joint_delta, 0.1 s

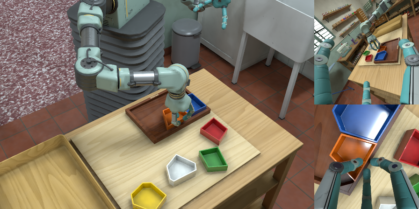R joints 79 61 -85 97 -116 93 -146, 494 -340 68, 3 19 -98, 89 -45 -6, 20, tips 0 -18 147, 15 9 147, -15 10 147. L joints 34 38 -12 119 -89 75 -153, 439 92 296, 11 -99 -7, -99 -10 -11, 142, tips 0 82 147, 71 -41 147, -71 -41 147. Torso joints 396. Base. Camera 858 -1210 1038, -34 64 -69, 88 47 0

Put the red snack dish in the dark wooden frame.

R541480507481474553609501t500500500i501500500m500500500 L500500500499500500500500 B500500500
